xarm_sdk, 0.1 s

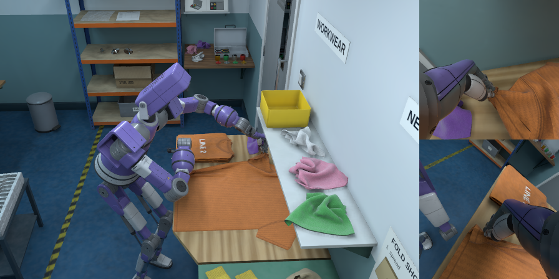R 177 167 830, 10 -21 -97, -42 88 -24, 0, tips 14 41 124, 21 48 125, 3 47 125, -13 47 122. L 564 492 854, 30 -15 -94, -72 -69 -12, 0, tips 15 -40 125, 22 -52 126, 4 -45 124, -13 -47 122. Base. Camera 932 -1293 2141, -31 77 -56, 92 38 1
right.set_servo_cartesian([177.1, 167.2, 829.8, -166.3, 0.1, -154.6])
right.set_gripper_position(0)
right.move_thumb(14.5, 40.7, 123.9)
right.move_index(21.1, 48.2, 125.0)
right.move_middle(3.3, 47.0, 125.2)
right.move_ring(-12.7, 47.2, 121.9)
left.set_servo_cartesian([564.2, 491.6, 854.1, -173.0, -18.3, -48.6])
left.set_gripper_position(0)
left.move_thumb(14.8, -39.9, 124.6)
left.move_index(22.3, -52.2, 126.3)
left.move_middle(3.9, -44.7, 124.3)
left.move_ring(-12.6, -46.6, 121.9)
base.move(0.0, 0.0, 0.0)

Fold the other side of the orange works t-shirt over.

right.set_servo_cartesian([174.7, 171.5, 825.9, -165.8, 0.1, -154.6])
right.move_thumb(20.8, 80.1, 100.3)
right.move_index(18.0, 23.3, 111.3)
right.move_middle(5.6, 35.3, 118.2)
right.move_ring(-12.7, 47.6, 121.5)
left.set_servo_cartesian([558.7, 509.5, 838.2, -174.1, -19.5, -46.2])
left.move_thumb(20.8, -80.9, 100.0)
left.move_index(17.9, -24.1, 110.9)
left.move_middle(5.0, -35.1, 117.6)
left.move_ring(-12.6, -47.0, 121.9)
base.move(-0.2, 0.2, 0.0)
